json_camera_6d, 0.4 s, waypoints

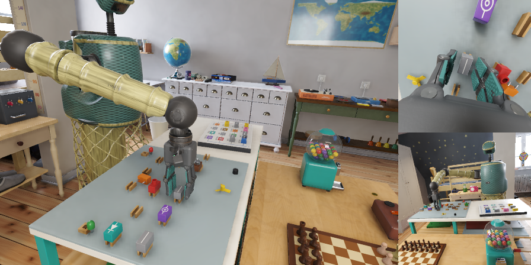R -57 164 689, -4 94 34, -95 -14 27, 44. Base. Camera 441, 5 -94 -34
{"arm": {"position": [-0.057, 0.164, 0.689], "rotation": [-0.301, 0.311, -0.901, -0.953, -0.137, 0.271], "gripper": 0.044}, "base": [0.000, 0.000, 0.000]}

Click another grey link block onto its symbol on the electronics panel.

{"arm": {"position": [-0.056, 0.164, 0.689], "rotation": [-0.301, 0.311, -0.901, -0.953, -0.137, 0.271], "gripper": 0.004}, "base": [0.000, 0.000, 0.000]}
